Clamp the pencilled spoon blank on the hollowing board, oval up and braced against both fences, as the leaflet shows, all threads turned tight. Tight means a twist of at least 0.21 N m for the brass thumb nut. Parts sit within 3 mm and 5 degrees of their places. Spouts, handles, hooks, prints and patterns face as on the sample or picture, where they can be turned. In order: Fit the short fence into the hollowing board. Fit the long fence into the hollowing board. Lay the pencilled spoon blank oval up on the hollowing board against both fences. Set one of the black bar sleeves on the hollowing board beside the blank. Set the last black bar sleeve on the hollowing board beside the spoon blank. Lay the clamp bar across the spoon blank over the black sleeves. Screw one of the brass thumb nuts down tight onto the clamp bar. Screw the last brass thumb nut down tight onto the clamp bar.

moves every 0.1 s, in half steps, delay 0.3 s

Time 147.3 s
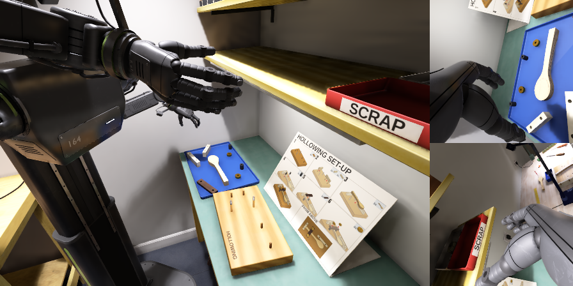C530 R499512329592516535529529409081t513490603i518589604m503590605r489590602l476588586e407481282 L458615506511594532405501530065t513500605i520425606m505421605r492466556l482467550e371581463

L539608560t500492500i500505500m500502500r500500499l500500499e569536527
L539608560503500501500t500498500i500501500m500502500r499500500l501500500
L537608556t500493500i500503500m500504500r500500499l500500499
L533602550503500503500t500502500i500499500m500501500r500500501l501500500
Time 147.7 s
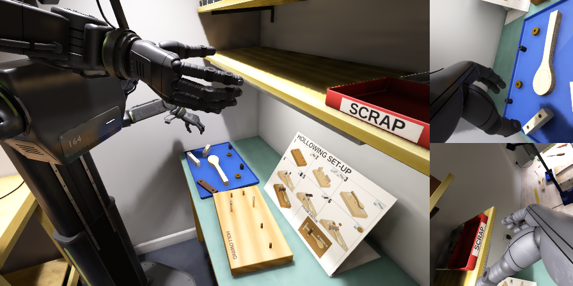C530 R499512330592516535529529409081t513490603i518589604m503590605r489590602l476588586e407481282 L463629514512594530405502531052t513493605i520429606m505428605r492466556l482467550e377585467

L527592541
L519578531503498503500i500499500m500499500
L513564521
L507542512
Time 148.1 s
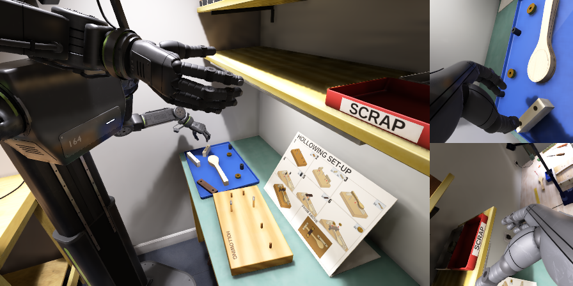C530 R499512330592516535529529409081t513490603i518589604m503590605r489590602l476588586e406481282 L469646523512594531405502531044t513488605i520431606m505431605r492466555l482467550e389590472

hold
L500508500502500499500
hold
L497500499
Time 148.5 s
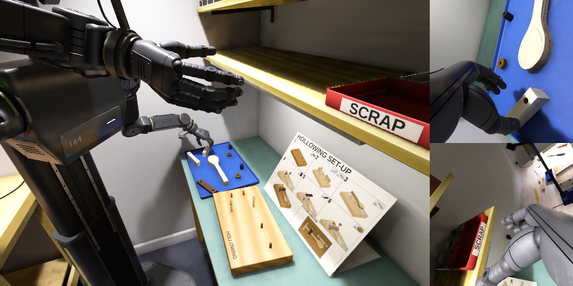C530 R499512330592516535529529409081t513490603i518589604m503590605r489590602l476588586e407481282 L472657527510594532405500530047t513491605i520430606m505430605r492466556l483467550e396592474

hold
L498500501t500497500i500502500m500503500
L493512498t500495500i500505500m500505500
L490524497t500495500m500505500
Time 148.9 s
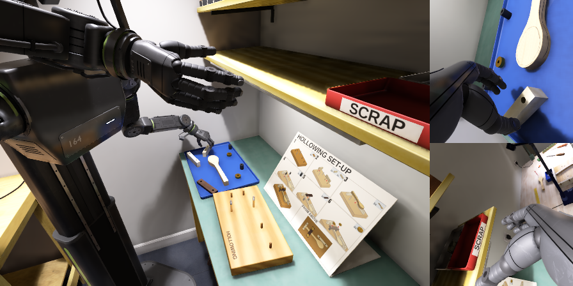C530 R499512330592516535529529409081t513490603i518589604m503590605r489590602l476588586e407481282 L472658528510594533405500530047t513491605i520430606m505430605r492466556l483467550e397592474

L490534497t500496500i500505500m500505500
L495538498t500496500i500506500m500505500
L497534497t500496500i500506500m500505500
L497528499t500496500i500506500m500505500
L497518499t500496500i500506500m500505500
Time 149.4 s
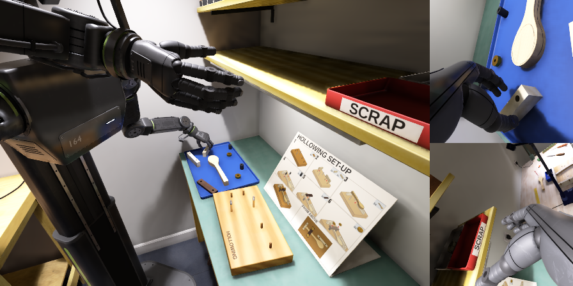C530 R499512330592516535529529409081t513490603i518589604m503590605r489590602l476588586e407481282 L471662527511594533405500530037t513486605i520436606m505436605r492466556l483467550e399593473

Lt500496500i500506500m500505500
Lt500495500i500506500m500505500
Lt500495500i500506500m500505500
Lt500495500i500506500m500505500
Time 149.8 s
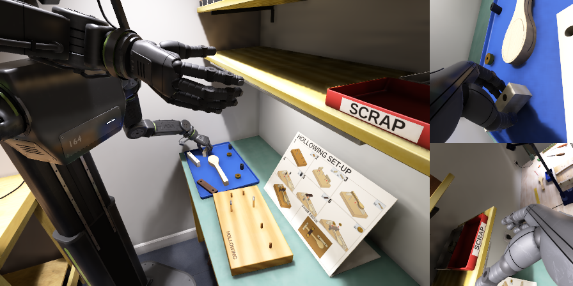C530 R499512330592516535529529409081t513490603i518589604m503590605r489590602l476588586e407481282 L471667527511594533405500530025t513481605i520443606m505443605r492466556l483467550e401594473

Lt499500500i500502500m500505500
Lt500496499i499503499m500501499
Lt501489497i499506498m500503498r500500498l500500499
Lt502482495i499508497m500505497l500500498
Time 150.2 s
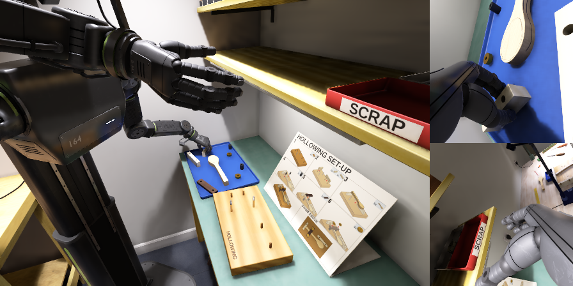C530 R499512330592516535529529409081t513490603i518589604m503590605r489590602l476588586e407481282 L471667527511594533405500530018t513478605i520448606m505447606r492466556l483467550e401594473

Lt502481494i499509497m499507497r500500497
L498496501i498510497m499508497l501500498
L497480499r500500498l501500498
L499460496r500500498
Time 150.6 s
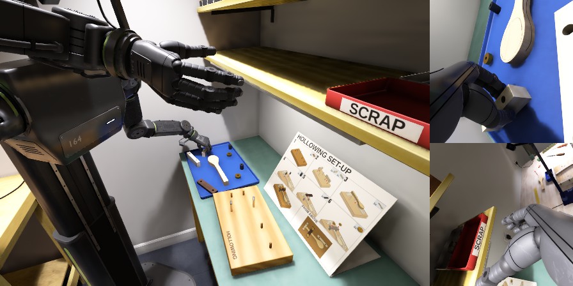C530 R499512330592516535529529409081t513490603i518589604m503590605r489590602l476588586e407481282 L471667527510594533405500530015t513477605i520449606m506448605r492466554l482467549e401594473

L503436486500502500500i498510496r500500498l500500498
L508418471500506500500e458488493
L518414441499518498500r500500498l500500498
L525420411499530498500
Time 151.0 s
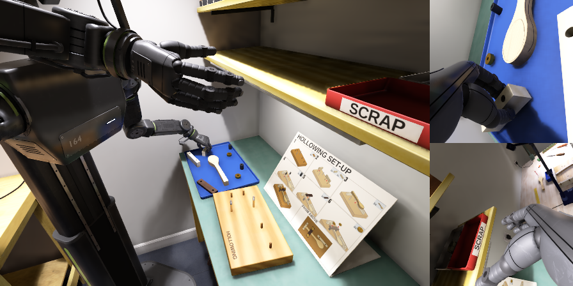C530 R499512330592516535529529409081t513490603i518589604m503590605r489590602l476588586e407481282 L471664527510594533405500530015t513476604i520449606m505448605r492467552l483467547e398593473

L533438384497540499500e459478505
L538456367497544499500r500499498l500499499e470480510
L541472359495546498500
L543482354493548498500
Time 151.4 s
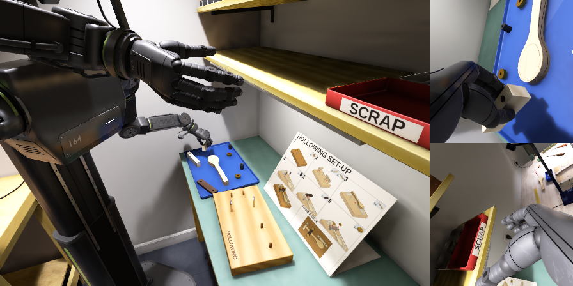C530 R499512330592516535529529409081t513490603i518589604m503590605r489590602l476588586e407481282 L474652520513594532407500537015t513476604i520449606m505448605r492467550l482467545e393592471

L544486351493548498500
L544488351495548498500
L546490350496548500500r499499499l500499499
L546490350497550499500e539520495
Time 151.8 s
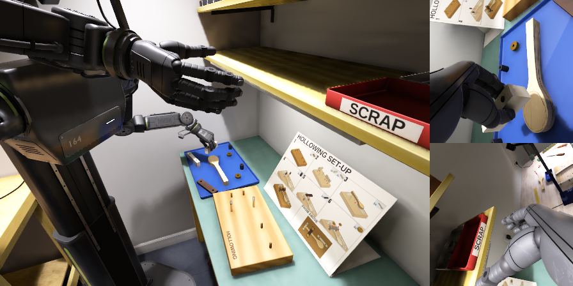C530 R499512330592516535529529409081t513490603i518589604m503590605r489590602l476588586e407481282 L480647499520594527419501558015t513476604i520449606m505448605r492466548l482466544e389589472

L545490353497550499500
L545490353499548498500
L545490353502548499500
L544490351502548499500r500499499
